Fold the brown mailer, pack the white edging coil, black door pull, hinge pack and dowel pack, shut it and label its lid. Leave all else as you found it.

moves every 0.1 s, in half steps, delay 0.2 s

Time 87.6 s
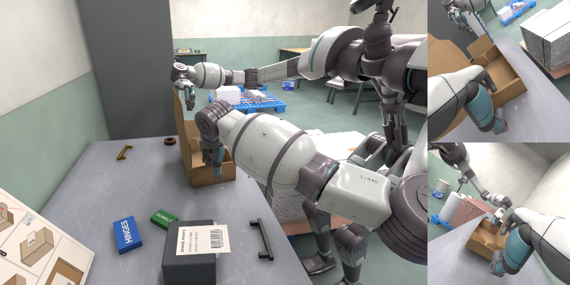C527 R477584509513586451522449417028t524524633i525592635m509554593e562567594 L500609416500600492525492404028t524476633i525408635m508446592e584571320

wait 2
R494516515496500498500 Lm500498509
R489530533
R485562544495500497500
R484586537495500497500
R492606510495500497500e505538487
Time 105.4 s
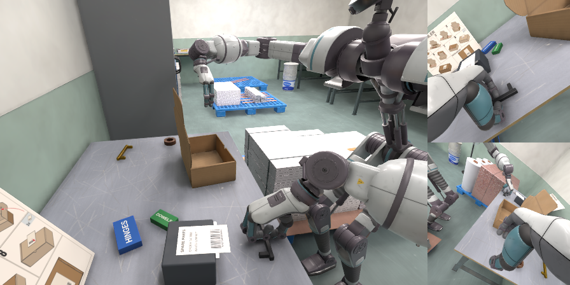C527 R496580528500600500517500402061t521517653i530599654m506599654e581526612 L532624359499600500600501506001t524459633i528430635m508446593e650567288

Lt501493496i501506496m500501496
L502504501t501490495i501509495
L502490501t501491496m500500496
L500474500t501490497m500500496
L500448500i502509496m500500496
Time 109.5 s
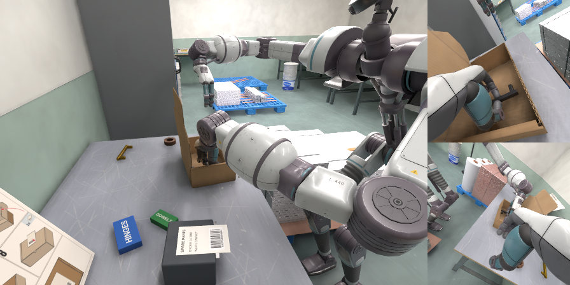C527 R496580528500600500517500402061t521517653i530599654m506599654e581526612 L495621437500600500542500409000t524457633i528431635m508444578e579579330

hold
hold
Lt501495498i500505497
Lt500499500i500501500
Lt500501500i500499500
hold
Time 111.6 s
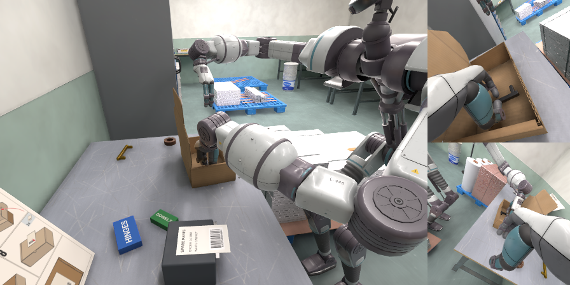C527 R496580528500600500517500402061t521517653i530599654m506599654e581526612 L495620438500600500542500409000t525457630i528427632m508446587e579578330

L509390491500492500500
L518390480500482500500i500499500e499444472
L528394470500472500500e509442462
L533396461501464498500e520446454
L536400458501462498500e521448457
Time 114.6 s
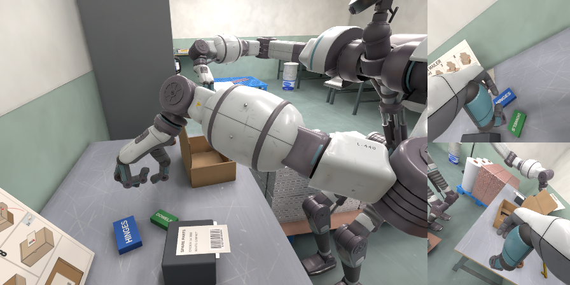C527 R496580528500600500517500402061t521517653i530599654m506599654e581526612 L455591372501600501594499534012t524465633i526419635m508446593e578554319

L449542468498486504500
L468528483496492503500
L486512492
L497502501499498502500
hold
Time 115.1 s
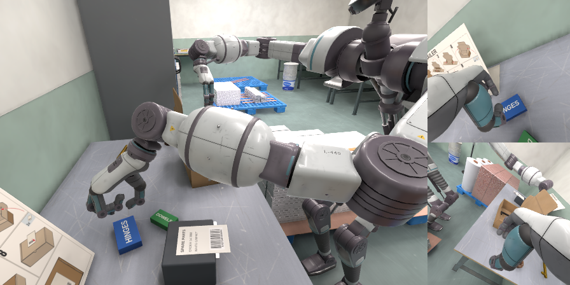C527 R496580528500600500517500402061t521517653i530599654m506599654e581526612 L442602364501600501589499546012t524465633i526419635m508446593e571557328

L500500500
hold
hold
L499500502
L499500502
hold
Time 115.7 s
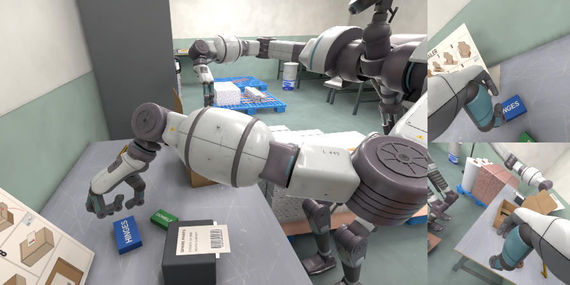C527 R496580528500600500517500402061t521517653i530599654m506599654e581526612 L441602364500600500589500546012t524465633i526419635m508446593e571557328

hold
Lt500501502i500498503
Lt500508510i499489512m499499513
Lt501522518i500471519m498487538
Lt501538517i502460514m498452555
Lt499535509i505468504m498429543
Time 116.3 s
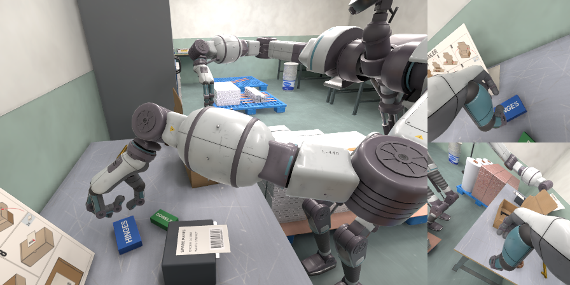C527 R496580528500600500517500402061t521517653i530599654m506599654e581526612 L441602364500600500589500546017t524467637i525415641m508446597e571557329

Lt498523501i504486499m499440520
Lt497510499i502494499
Lt498506499m500490500
hold
hold
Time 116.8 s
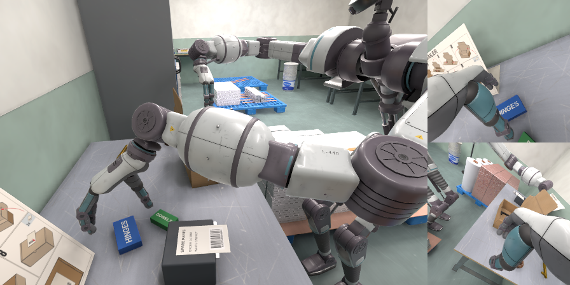C527 R496580528500600500517500402061t521517653i530599654m506599654e581526612 L441602364500600500589500546119t522512653i529371654m505371655e571557329

L500504500t500496501i500506501m500503499
L500510500t499492502i500507501m500505500
L500516500t499490502i501506501
L500522500t500493500i501504500m500505500
L500528500t500496500i500504500m500504500
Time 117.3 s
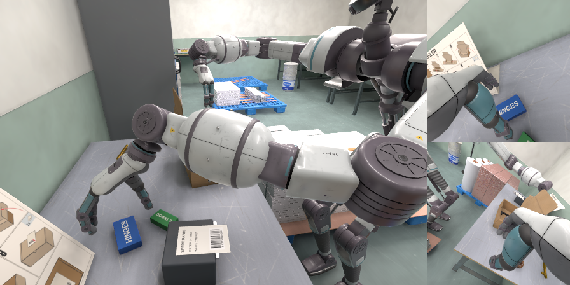C527 R496580528500600500517500402061t521517653i530599654m506599654e581526612 L441603364500600500589500546115t522510653i529376655m505373654e571558329

L502532501t500497500i500504500m500504500
L502530501t500496500i500504500m500505500
L500528500t500496500i500504500m500505500
L500522500t500496500i500504500m500505500e503504499
L500520500t500496500i500504500m500505500
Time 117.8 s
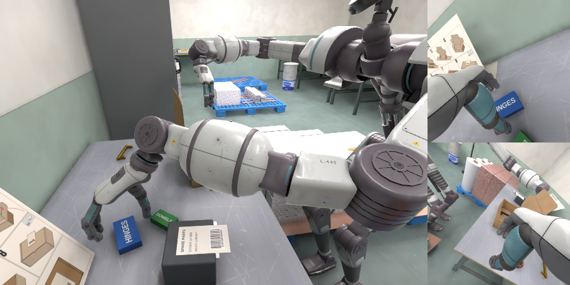C527 R496580528500600500517500402061t521517653i530599654m506599654e581526612 L441610364500600500589500546097t522500654i530384655m506381655e571561329

L500514500t500496500i500504500m500505500
L500514500i500504500m500505500
L500512500t500497500i500504500m500505500
L500514500t500497500i500504500m500505500
L500514500t500496500i500504500m500505500
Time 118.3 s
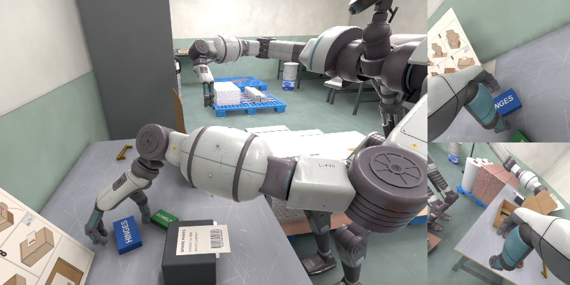C527 R496580528500600500517500402061t521517653i530599654m506599654e581526612 L441615364500600500589500546085t522494653i530390655m506388655e572563330

L500514500i500504500m500505500
L500512500t500496500i500504500m500505500
L500510500i500504500m500505500
Lt500496500i500504500m500505500
Lt500496500i500505500m500505500
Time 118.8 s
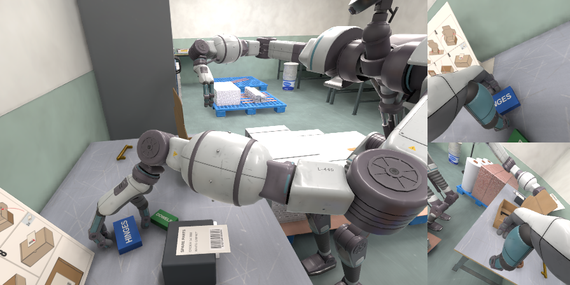C527 R496580528500600500517500402061t521517653i530599654m506599654e581526612 L441618364500600500589500546073t522489653i530396655m506396655e572565330

Lt500496500i500505500m500505500
Lt500496500i500505500m500505500
Lt500496500i500505500m500505500
Lt500496500i500505500m500505500
Lt500496500i500506500m500505500
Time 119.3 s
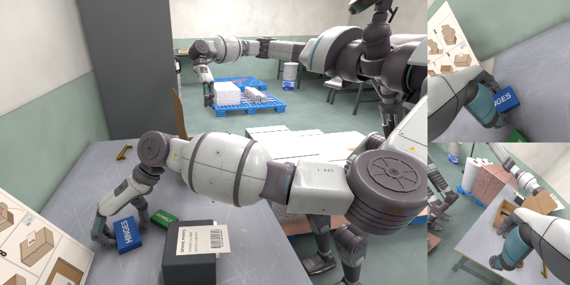C527 R496580528500600500517500402061t521517653i530599654m506599654e581526612 L441619364500600500589500546059t522484653i530404655m506404655e572565330

Lt500496500i500506500m500499500
Li500502499m500501499
Lt500491499i500504499m500503499
Lt501485498i500508498m500505499
Lt501484498i500510498m500505499
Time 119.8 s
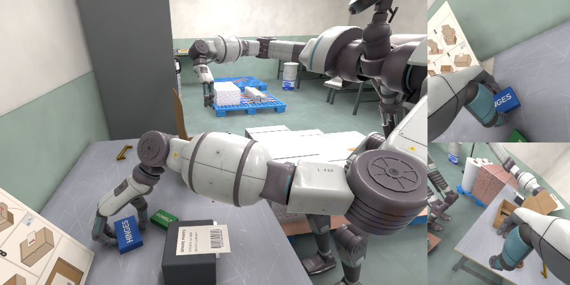C527 R496580528500600500517500402061t521517653i530599654m506599654e581526612 L441619364500600500589500546054t521482654i530408655m506407655e572565330

Lt501484498i500511498m500507499
L500498500
L500486500
L500470500
L500446500
L500430500e493464492
L500430500e493462492
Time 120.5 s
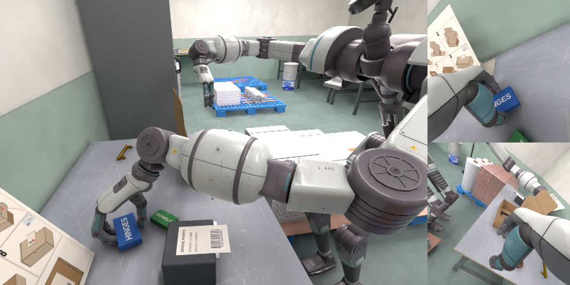C527 R496580528500600500517500402061t521517653i530599654m506599654e581526612 L441615364500600500589500546050t522480653i530409654m506409655e572564330

L500446500
L502472501
L500490500
hold
hold
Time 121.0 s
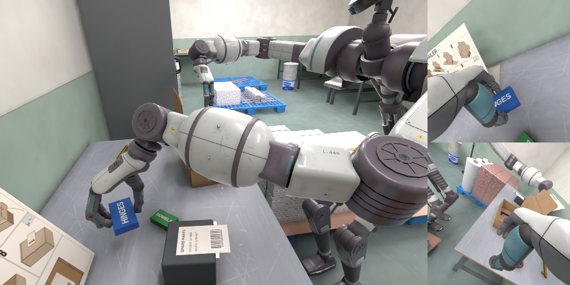C527 R496580528500600500517500402061t521517653i530599654m506599654e581526612 L441602364500600500589500546050t522480653i530409654m506409655e571557328

hold
hold
L500498500
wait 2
L516484504
L532468508
L554444514
L570430518e529476459
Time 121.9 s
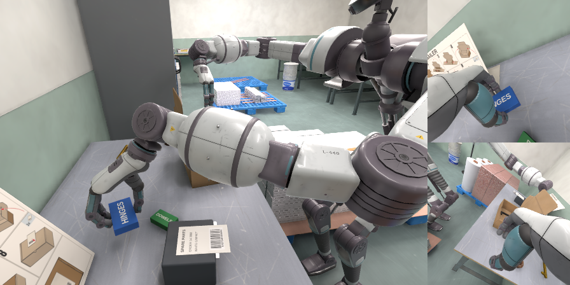C527 R496580528500600500517500402061t521517653i530599654m506599654e581526612 L441602364500600500589500546050t522480653i530409654m506409655e571557328

L580418521e534470455
L583416523e532468458
L583418523e529470463
L583416523e527470467
L583418523e522468473
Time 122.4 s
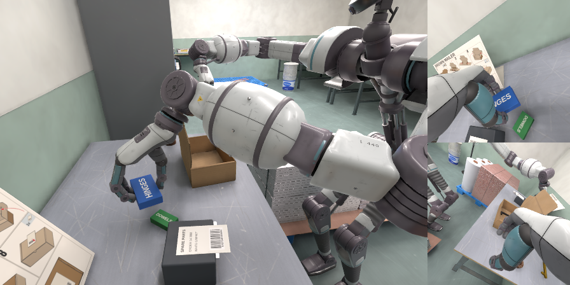C527 R496580528500600500517500401061t521517653i530599654m506599654e581526612 L459585369499600500589501546050t522480653i530409654m506409655e579552318

L585418528e521468475
L585424537e510468485
L583432548499502497500e506470489
L575446559500514496500e504478493
L567458566502526496500e502484496
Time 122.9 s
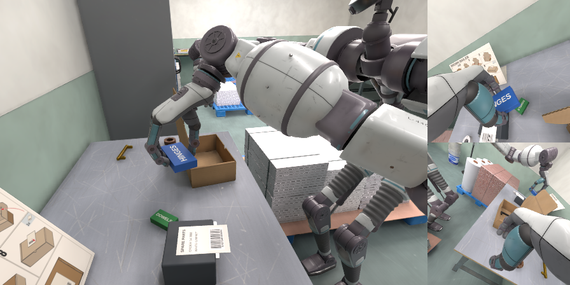C527 R496580528500600500517500402061t521517653i530599654m506599654e581526612 L480565375498600500589501546050t522480653i530409654m506409655e585545311

L560472574501534498500e500492500
L558482582501540498500e495498504
L554490593501542498500e487500511
L551496599501542498500
L549498602501542498500
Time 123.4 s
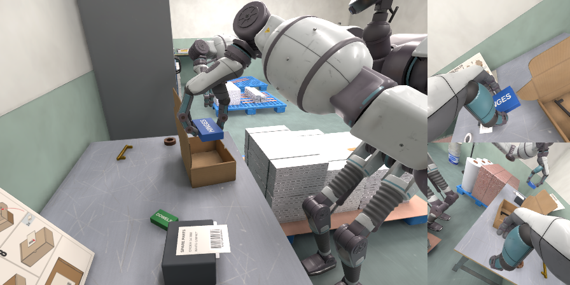C527 R496580528500600500517500402061t521517653i530599654m506599654e581526612 L498555392499600500597501526050t522480653i530409654m506409655e586541310

L549498602501542498500
L550500600501542498500
L548502599501542498500e469504531
L541506595501540498500e468506533
L531510590501540498500e468510533
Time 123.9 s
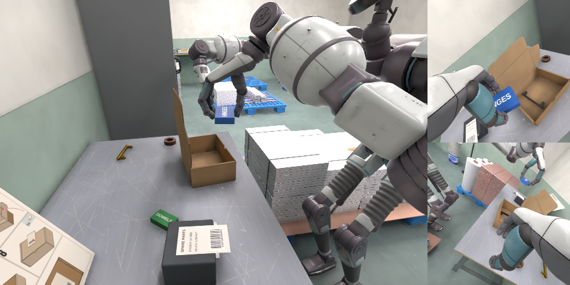C527 R496580528500600500517500402061t521517653i530599654m506599654e581526612 L509555415499600499600501493050t522480653i530409654m506409655e579543315

L516522584503540499500e471522537
L499530577503538499500e474528536
L477548572503536499500e473536540
L456564567501534498500
L437578557500532500500
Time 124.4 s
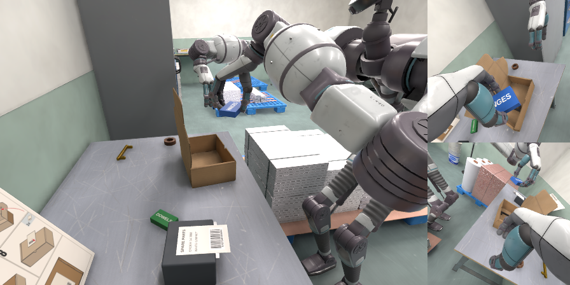C527 R496580528500600500517500402061t521517653i530599654m506599654e581526612 L517558437499600500591500459050t522480653i530409654m506409655e572546324

L425580546502530501500
L422582539502528501500
L422582535502526501500
L429586530502524501500e488540539
L441590525502520501500e493540533
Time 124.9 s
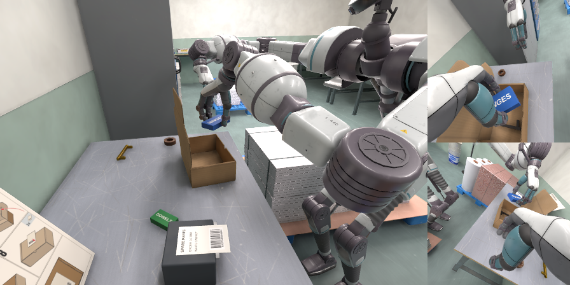C527 R496580528500600500517500402061t521517653i530599654m506599654e581526612 L502577453500600499574499433050t522480653i530409654m506409655e566557335

L462594516501512503500e502544522
L482596508e512550511
L496596500e520550502
L499588497e521546500
L501570498e516536500
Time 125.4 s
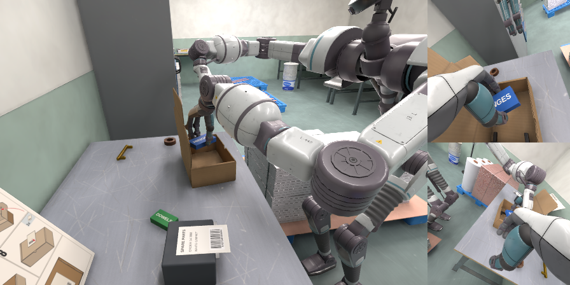C527 R496580528500600500517500402061t521517653i530599654m506599654e581526612 L490600459500600500564500423050t522480653i530409654m506409655e564568343

L500548500
L498530499500500500500
L500524500
L500514500
hold
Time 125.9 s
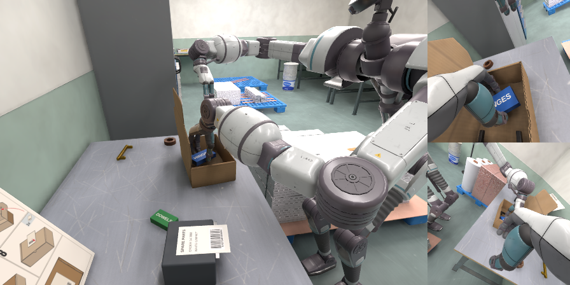C527 R496580528500600500517500402061t521517653i530599654m506599654e581526612 L489616459500600500564500423050t522480653i530409654m506409655e568576343

hold
hold
Lt500492499i500505499m500503499
Lt500499500i500501500m500501500
Lt500501500i500499500m500499500
hold
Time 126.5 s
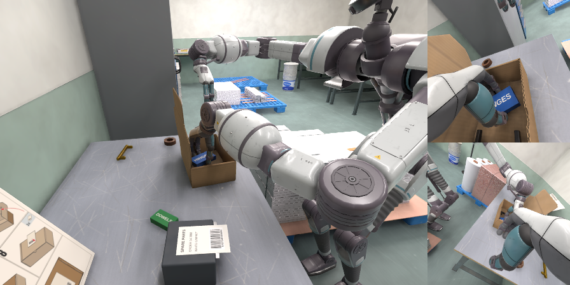C527 R496580528500600500517500402061t521517653i530599654m506599654e581526612 L489618459500600500564500423050t522480653i530409654m506409655e568577344

Lt500500499i500499500m500499500
Lt500501500i500499500m500499500
Lt500504500i500495500m500495500
Lt500507500i500491500m500491500
Lt500508500i500489500m500488500
Lt500509500i500488500m500488500
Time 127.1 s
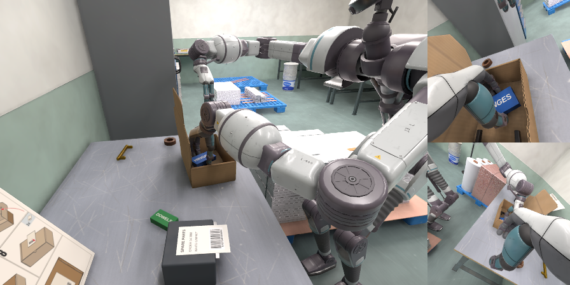C527 R496580528500600500517500402061t521517653i530599654m506599654e581526612 L489618459500600500564500423060t521485653i530404655m506404655e568577344

Lt500510500i500489500m500489500
Lt500510500i500490500m500490500
Lt500506500
Lt500502500
hold
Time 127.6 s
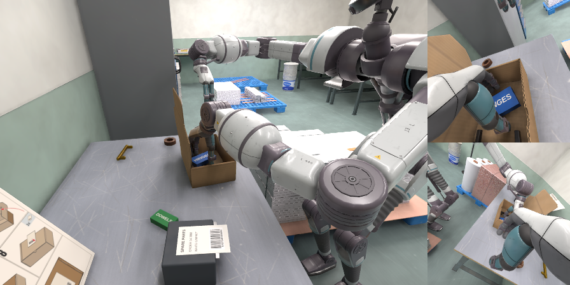C527 R496580528500600500517500402061t521517653i530599654m506599654e581526612 L489618459500600500564500423093t521499653i530386655m506386655e568577344

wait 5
L500490500m500500499
L500472500
L500442500
L500414500
L504402489500498500500e485446485
L512408466500496500500
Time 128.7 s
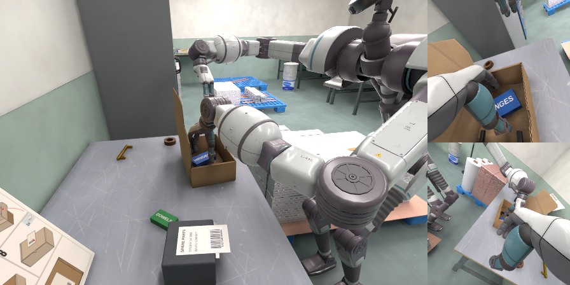C527 R496580528500600500517500402061t521517653i530599654m506599654e581526612 L489614459500600500564500423095t521500653i530385655m506385654e567575343

L519430435500492500500
L527454410501490498500
L531474394501488498500
L534480388500486500500e564486416
L534480391498486499500
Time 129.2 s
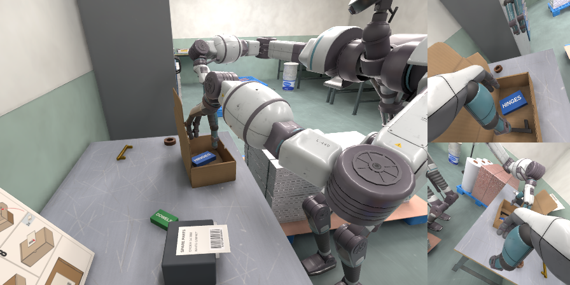C527 R496580528500600500517500402061t521517653i530599654m506599654e581526612 L493592447499600500568501426095t521500653i530385655m506385654e570565333

L534478391499486497500
L534478391499486497500
L533480390499486497500e578484429
L533480390500486500500e579478434
L533482390500486500500e582478438
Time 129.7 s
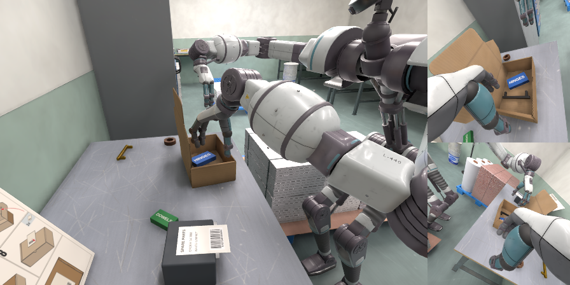C527 R496580528500600500517500401061t521517653i530599654m506599654e582526612 L502587419499600500576501435095t521500653i530385655m506385654e588562313

L531484389498486499500e584480443
L526490389499488497500e583482448
L523496387499488497500e585484453
L518504387501486498500e584486459
L512510386500486500500
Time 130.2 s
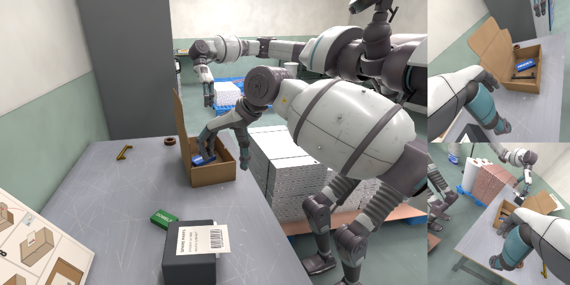C527 R496580528500600500517500401061t521517653i530599654m506599654e582526612 L509583394499600500583501444095t521500653i530385655m506385654e609557297

L508518386498486499500
L505524387498486499500
L501528386498486499500
L500532388500488500500e560492482
L498530387500488500500e554488484
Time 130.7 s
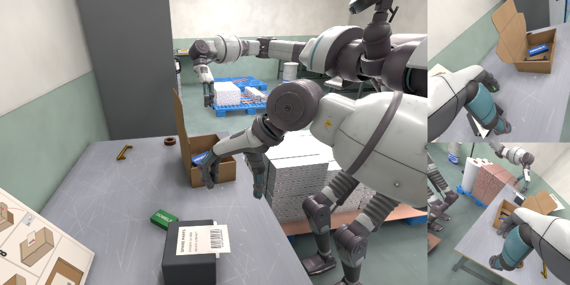C527 R496580528500600500517500401061t521517653i530599654m506599654e582526612 L513585362500600500589500455095t521500653i530385655m506385654e629555289

L500532388500486500500
L500530388500486500500
L500532388497488501500
L500530388497488501500
L500530391498486499500
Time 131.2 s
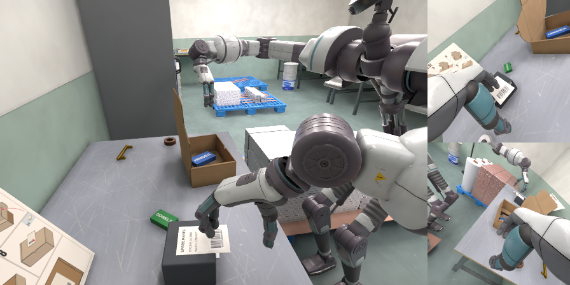C527 R496580528500600500517500401061t521517653i530599654m506599654e581526612 L512593334500600501594500466095t521500653i530385655m506385654e643553285

L499530393500486500500e523494496
L498526408500490500500e515492497
L498518428499492502500
L501512457
L501506482
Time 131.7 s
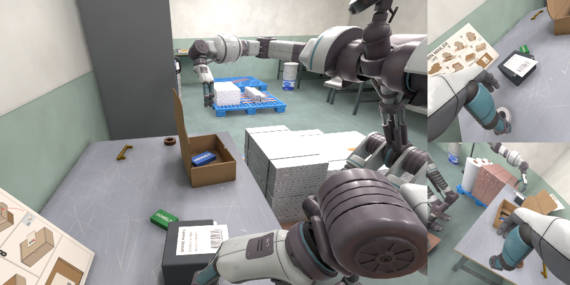C527 R496580528500600500517500402061t521517653i530599654m506599654e581526612 L512601307500600501597500476095t521500653i530385655m506385654e649553284

hold
hold
hold
L499516502t500499500i500502500m500502501
L501534503t500496500i500505500m500506501
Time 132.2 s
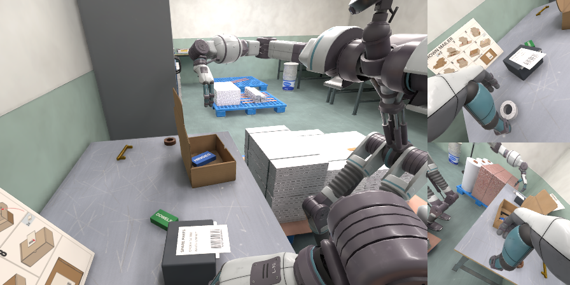C527 R496580528500600500517500402061t521517653i530599654m506599654e581526612 L512602301500600501598501478095t521500653i530385655m506385654e650553284

L501552503m500505500
L502556501t500496500i500505500m500505500
L500550500t500496500i500505500m500505500
L500538500t500496500i500505500m500505500
L500528500t500496500i500505500m500505500
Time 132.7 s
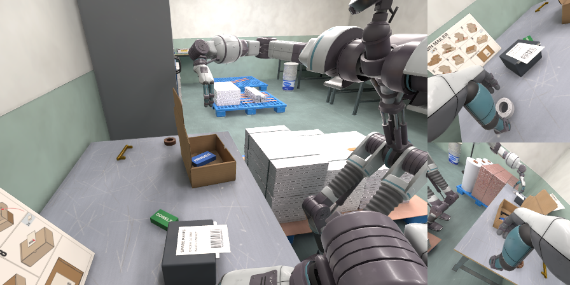C527 R496580528500600500517500402061t521517653i530599654m506599654e581526612 L512611301500600501597500478086t521496653i530390655m506390655e650556285

L500524500t500496500i500505500m500505500
L500516500t500496500i500505500m500505500
Lt500496500i500505500m500505500
Lt500496500i500505500m500505500
Lt500496500i500505500m500505500
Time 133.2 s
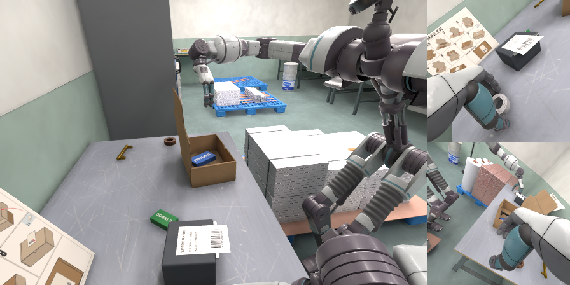C527 R496580528500600500517500402061t521517653i530599654m506599654e581526612 L512619302500600500597500478071t521490653i530398655m506398655e650558285

L500500500t500495500i500505500m500505500
Lt500495500i500505500m500505500
Lt500495500i500505500m500505500
Lt500495500i500505500m500505500
Lt500495500i500505500m500505500
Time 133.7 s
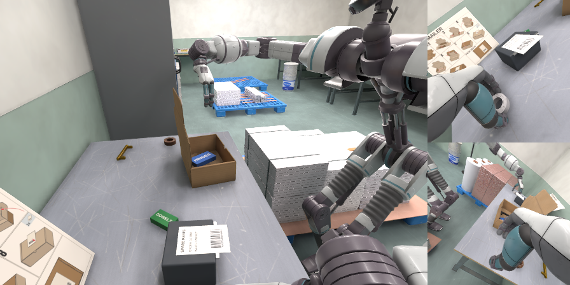C527 R496580528500600500517500402061t521517653i530599654m506599654e581526612 L512619301500600500597501478057t521484653i530406655m506406655e650558286

Lt500499500i500501500m500501500
Lt500493499i500503499m500501499
L500498500t501487498i500507498m500503498
L500486500t501484498i500509498m500505498
L500470500
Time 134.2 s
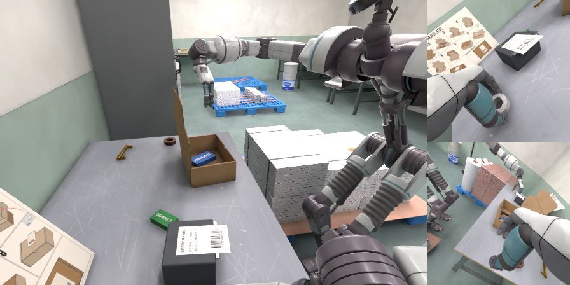C527 R496580528500600500517500402061t521517653i530599654m506599654e581526612 L512619301500600500597501478050t521481653i530410654m506410655e650558286

L500448500t501484498i500511498m500507499
L500434500e501474494
L501434498
L500446500
L500472500
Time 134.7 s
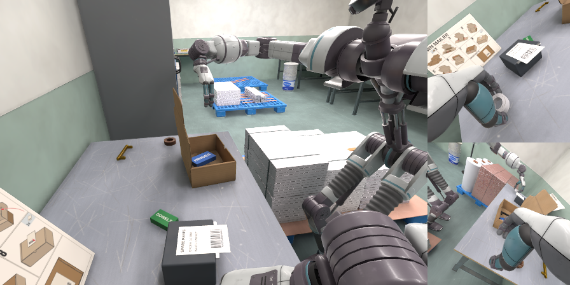C527 R496580528500600500517500402061t521517653i530599654m506599654e581526612 L512608301499600500598501478049t521480653i530411654m505411655e650555285

L500490500
L500500500
hold
hold
L499494518
L500486541500504500500
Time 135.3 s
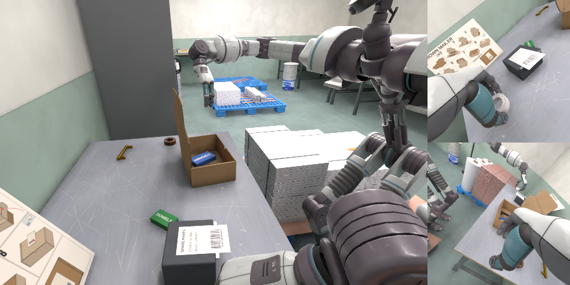C527 R496580528500600500517500402061t521517653i530599654m506599654e581526612 L512602301500600500597501478049t521480653i530411654m505411655e650553284

L499476572500508500500
L501468594498512499500
L501462607500512500500e476496503
L500460612500512500500e471494503
L500462612501514498500e463498505
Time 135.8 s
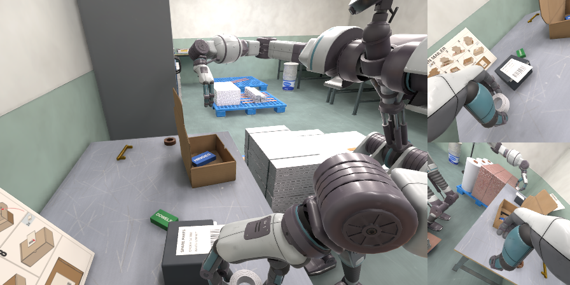C527 R496580528500600500517500402061t521517653i530599654m506599654e581526612 L512597317500600500596500472049t521480653i530411654m505411655e648553285

L502464613501514498500e457504508
L500462612501512498500e454502509
L499462614502512501500e449502511
L500462612502514501500e445502513
L500464612500514500500e439504517
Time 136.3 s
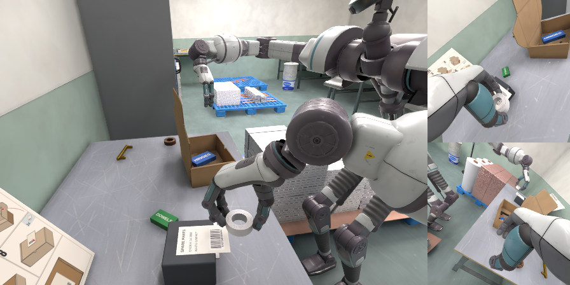C527 R496580528500600500517500402061t521517653i530599654m506599654e581526612 L513588342500600500593500463049t521480653i530411654m505411655e639553286

L498464613501514498500e432504520
L495472613501514498500e425504525
L490476615502514501500e422504530
L487486616500514500500e416508536
L481494617502514501500e413510543
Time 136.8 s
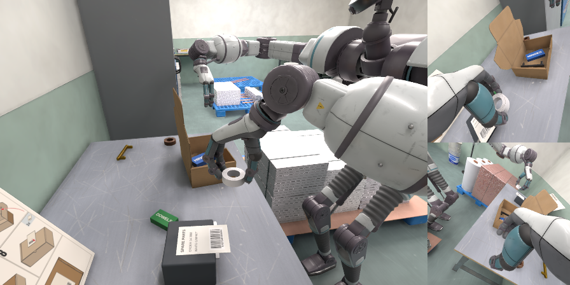C527 R496580528500600501517500402061t521517653i530599654m506599654e581526612 L512579374500600500587500451049t521480653i530411654m505411655e623553291

L478502616503514499500
L470510613502514501500
L468516613500514500500
L466520612500514500500e415514563
L466520612500514500500e419512565
